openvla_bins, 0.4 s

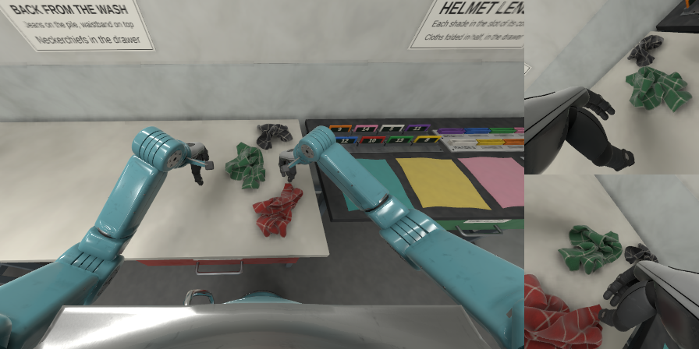R 90 6 649, 4 73 68, -36 -62 69, 16, tips 14 31 124, 22 63 125, 4 62 125. L -186 -12 569, 0 61 79, 4 79 -61, 69, tips 15 -5 124, 21 -89 125, 4 -90 125. Base. Head 0 52. Camera 1434, 0 -62 -79

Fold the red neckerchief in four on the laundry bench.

131 130 127 114 150 147 81 129 123 129 127 133 128 128 133 128 128 128 128 128 128 128 184 128 128 128 128 128 128 128 128 128 128 128 128 128 128
